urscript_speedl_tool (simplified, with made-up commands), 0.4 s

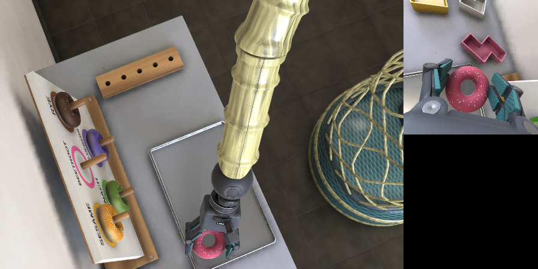R 19 1323 76, -20 82 -54, -98 -17 10, 84. Camera 1428, 0 97 25, 100 0 0

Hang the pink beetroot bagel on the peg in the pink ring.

speedl(in_tool([0.005, 0.005, -0.024, -0.03, -0.01, -0.12]), a=5)
rq_move(72)
